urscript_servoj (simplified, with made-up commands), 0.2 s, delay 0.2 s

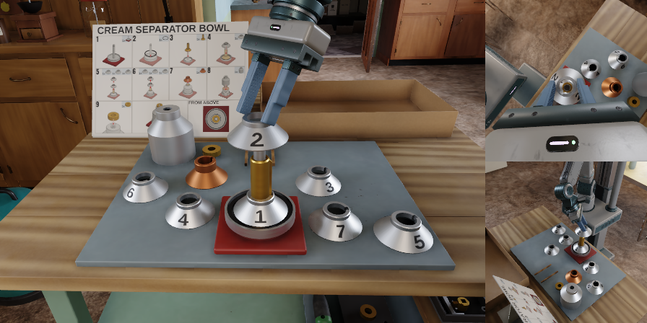R joints -30 14 0 105 31 71 66, 378 314 218, -34 37 -87, 75 66 -1, 43. Torso joints 459. Base. Camera -69 308 393, 87 6 -50, 5 -100 -3
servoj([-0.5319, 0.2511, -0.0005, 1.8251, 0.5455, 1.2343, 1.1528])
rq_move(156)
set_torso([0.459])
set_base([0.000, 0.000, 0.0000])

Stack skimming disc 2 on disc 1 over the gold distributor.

servoj([-0.5260, 0.2583, -0.0012, 1.8493, 0.5498, 1.2077, 1.1257])
rq_move(179)
set_base([0.000, 0.000, 0.0001])
